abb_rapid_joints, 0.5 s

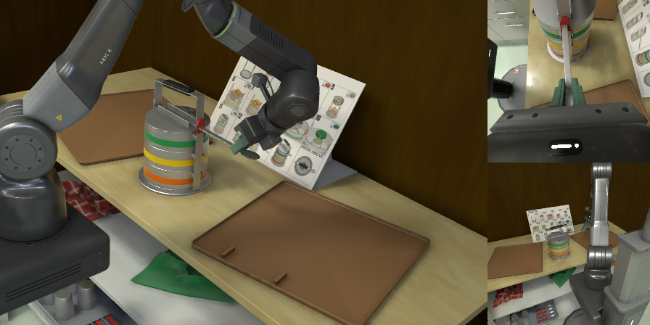R joints 28 41 79 36 82 -129, 492 -139 940, 1 65 -76, 100 -2 0, 11. Torso joints 434. Base. Camera -431 -1011 1552, 65 60 -46, 71 -69 10
MoveAbsJ [27.5,41.2,79.5,35.9,82.0,-129.2], vmax, fine, tool0;
g_MoveTo 11.0;
Set_torso [433.8];
Set_base [0.0,0.0,0.0];

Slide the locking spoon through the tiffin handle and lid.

MoveAbsJ [31.9,44.0,74.5,34.0,86.0,-131.0], vmax, fine, tool0;
g_MoveTo 0.1;
Set_base [0.0,0.2,0.0];
